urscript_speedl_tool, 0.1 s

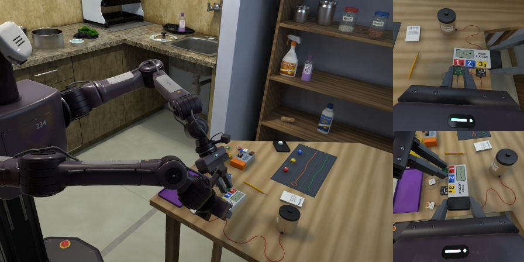R 111 670 714, 40 75 53, 81 -1 -59, 52. L 137 666 816, 51 76 -41, -62 -1 -78, 23. Camera 754, 3 50 87, 100 -6 0

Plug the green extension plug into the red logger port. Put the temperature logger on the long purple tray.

speedl(in_tool([0.000, 0.000, 0.000, 0.00, 0.00, 0.00]), a=5) # right
rq_move(159) # right
speedl(in_tool([0.000, 0.000, 0.000, 0.00, 0.00, 0.00]), a=5) # left
rq_move(255) # left
